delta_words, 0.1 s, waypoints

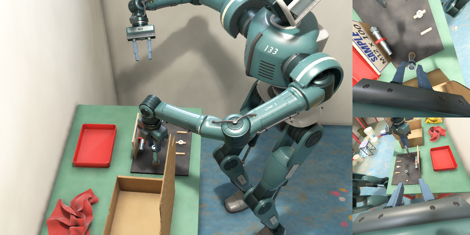R -158 1162 1428, 9 66 -74, -99 4 -9, 40. L -111 1293 1079, 0 100 1, 69 1 -72, 29. Base. Camera 1413, -2 73 69, 100 2 0

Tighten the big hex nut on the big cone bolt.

R right 0 tipaway 0 L right 0 ccw 38 tipright 1 B500500500
